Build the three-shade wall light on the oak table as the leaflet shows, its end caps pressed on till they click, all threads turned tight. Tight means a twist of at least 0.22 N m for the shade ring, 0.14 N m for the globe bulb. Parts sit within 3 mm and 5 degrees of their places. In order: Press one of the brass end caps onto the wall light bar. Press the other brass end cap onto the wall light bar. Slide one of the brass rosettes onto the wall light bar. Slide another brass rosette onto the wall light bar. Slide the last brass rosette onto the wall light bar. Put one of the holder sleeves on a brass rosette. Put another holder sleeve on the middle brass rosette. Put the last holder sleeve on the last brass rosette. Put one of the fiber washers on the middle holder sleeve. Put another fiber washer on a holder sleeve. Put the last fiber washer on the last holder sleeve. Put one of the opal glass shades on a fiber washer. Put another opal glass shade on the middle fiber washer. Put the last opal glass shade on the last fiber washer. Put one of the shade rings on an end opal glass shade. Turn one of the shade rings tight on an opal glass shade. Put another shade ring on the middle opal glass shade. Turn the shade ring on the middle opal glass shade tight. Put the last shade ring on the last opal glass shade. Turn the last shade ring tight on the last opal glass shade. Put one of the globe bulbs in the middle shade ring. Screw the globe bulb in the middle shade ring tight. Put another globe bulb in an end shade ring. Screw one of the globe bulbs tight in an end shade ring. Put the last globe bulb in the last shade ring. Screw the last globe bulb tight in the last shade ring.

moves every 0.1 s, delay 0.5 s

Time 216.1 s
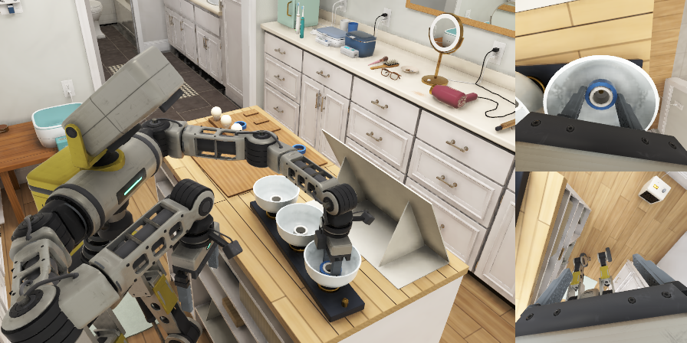C533 R470670404500600500467500406110e424629350 L544702446500600499503499400053e501648504

hold
L500501500500500500500
hold
L500501500500499500510
L500501500500498500508
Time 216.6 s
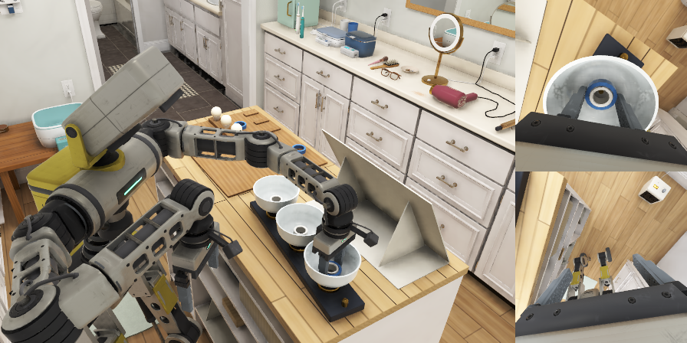C533 R470670404500600500467500406110e424629350 L544702446499600500430499429053e501648504

L501500500500493500500
L501500500500475500500
L500499500500456500500
L500500500500448500500
L500500500500446500500
L500500500500446500500
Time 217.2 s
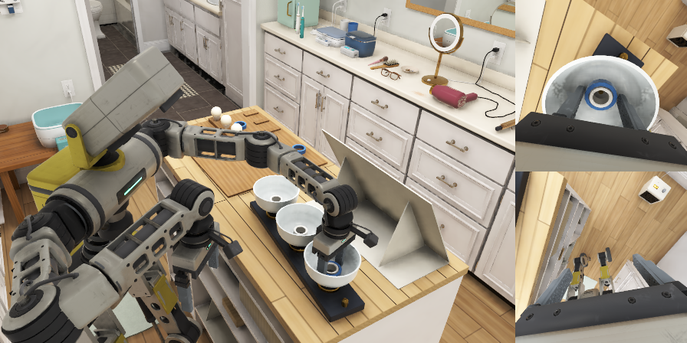C533 R470670404500600500467500406110e424629350 L544702446499600500431499428061e501648504

L500500500500447500500
L500500500500447500500
L500500500500446500500
L500500500500446500500
L500500500500447500500
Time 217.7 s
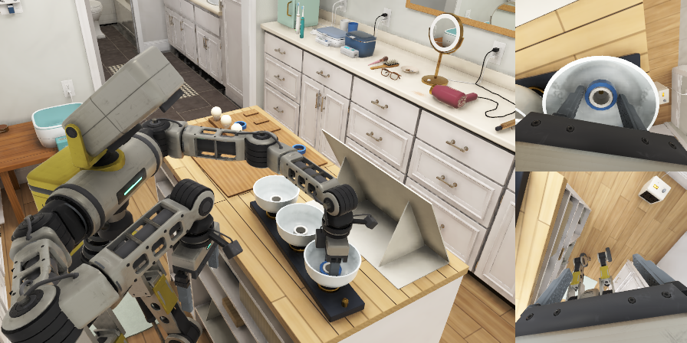C533 R470670404500600500467500406110e424629350 L544702446499600500508500400061e501648504

L500500500500447500500
L500500500500446500500
L500500500500446500500
L500500500500447500500
L500500500500447500500
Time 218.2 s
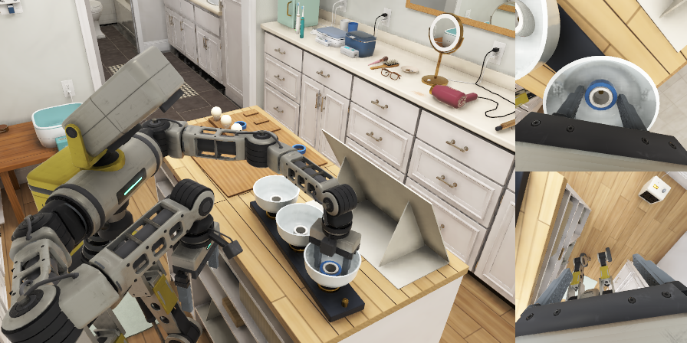C533 R470670404500600500467500406110e424629350 L544702446500600499588500453061e501648504

L500500500500446500500
L500500500500446500500
L500500500500450500481
L500500500500467500500
L500500500500489500500
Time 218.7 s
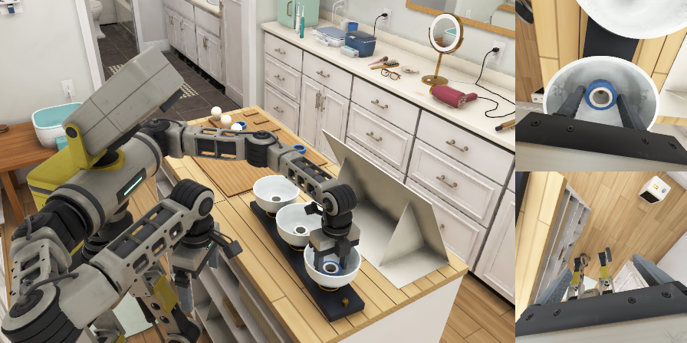C533 R470670404500600500467500406110e424629350 L544702446500600500587500550061e501648504

L500500500500519500500
L500500500500544500500
L500500500500554500500
L500500500500555500500
L500500500500556500500
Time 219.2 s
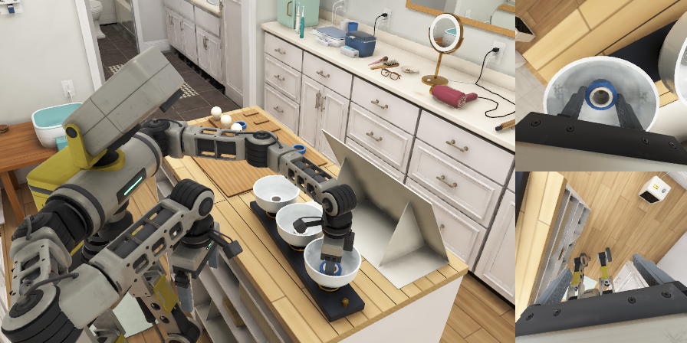C533 R470670404500600500467500406110e424629350 L544702446501600500525500597053e501649504

L500500500500556500500
L500500500500556500500
L500500500500556500500
L500500500500556500500
L500500500500555500500
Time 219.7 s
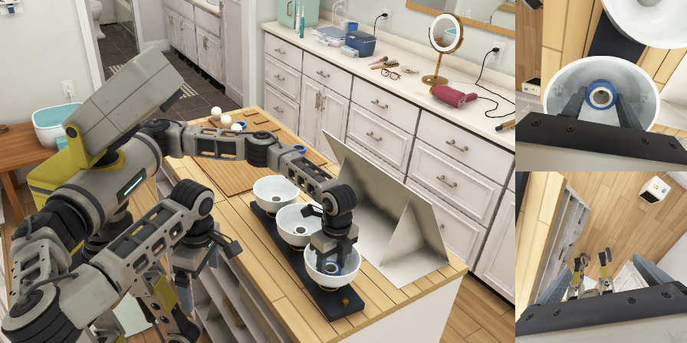C533 R470670404500600500467500406110e424629350 L544702446500600500589500546053e501649504

L500500500500555500500
L500500500500556500500
L500500500500556500500
L500500500500553500500
L500500500500535500500
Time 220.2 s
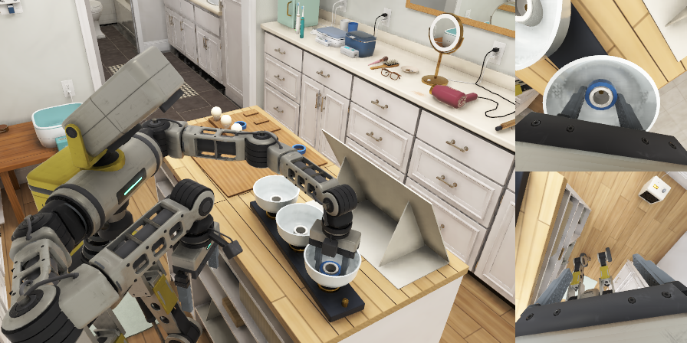C533 R470670404500600500467500406110e424629350 L544702446500600500584500446053e501649504

hold
L500500500500505500500
hold
hold
L500500500500504500510
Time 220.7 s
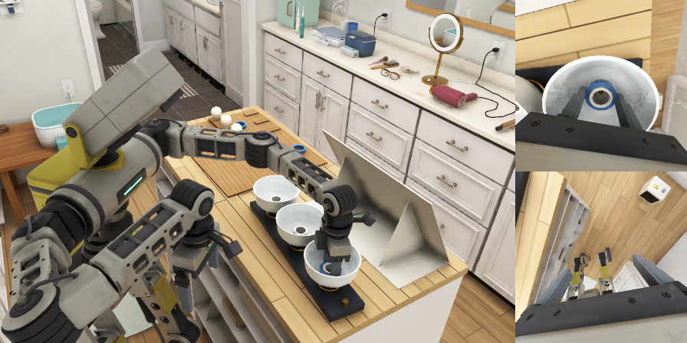C533 R470670404500600500467500406110e424629350 L544702446500600500504500400053e501649504

L500500500500503500508
hold
hold
hold
hold
L500490500
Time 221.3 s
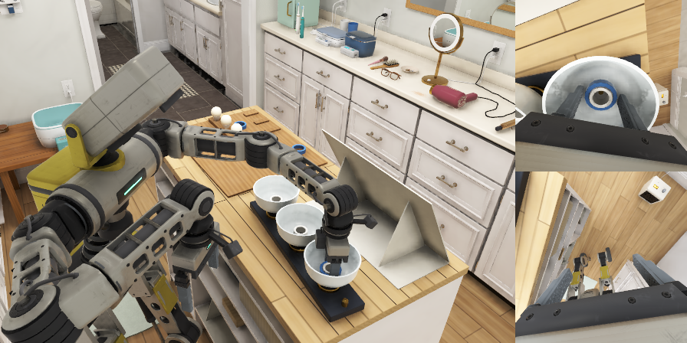C533 R470670404500600500467500406110e424629350 L544702445500600500499500400062e501649503

L500478500
L499468500
L499465500
L500469500
L500477500
L500488500
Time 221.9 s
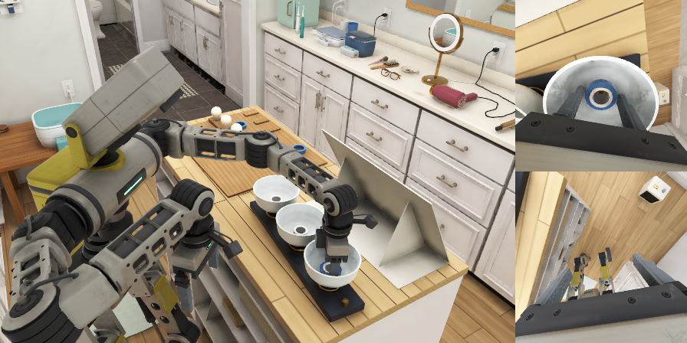C533 R470670404500600500467500406110e424629350 L544701446500600500498500400060e501648503

hold
hold
hold
hold
B500500499
